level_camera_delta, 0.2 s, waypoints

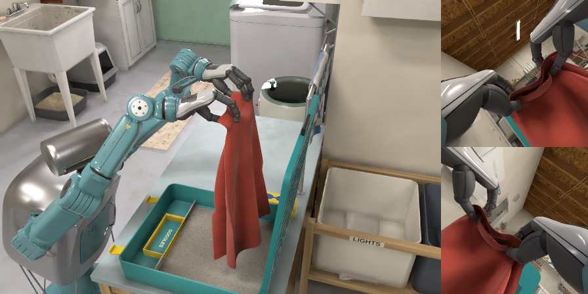R 8 558 912, 77 64 -5, 64 -77 0, 3, tips 18 42 123, 20 61 125, 4 59 125. L 43 559 1021, 63 64 -43, -51 77 39, 3, tips 17 -43 123, 21 -61 125, 5 -60 125. Base. Camera 1893, -2 57 82, 100 4 0

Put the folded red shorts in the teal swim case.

R526538485502500503497t499511495i500489496m500496498 L526538486501500503497t499489496i499510496m500504498 B500500500
